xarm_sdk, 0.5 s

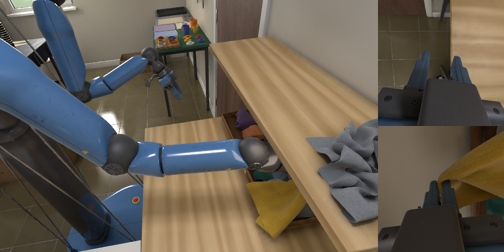R 776 -279 174, 86 1 -50, -50 0 -86, 9. L 444 271 139, 46 -9 -88, -18 -98 0, 38. Base. Camera 417 -598 668, 5 76 -65, 99 -13 -8
right.set_servo_cartesian([775.5, -279.5, 174.1, -120.3, 0.1, -89.4])
right.set_gripper_position(85)
left.set_servo_cartesian([444.4, 271.4, 139.5, 179.7, -28.2, -10.0])
left.set_gripper_position(346)
base.move(0.0, 0.0, 0.0)

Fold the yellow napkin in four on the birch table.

right.set_servo_cartesian([775.4, -279.5, 174.1, -120.3, 0.1, -89.4])
right.set_gripper_position(52)
left.set_servo_cartesian([444.2, 271.5, 139.7, 179.7, -28.2, -10.0])
base.move(0.1, -0.1, 0.0)
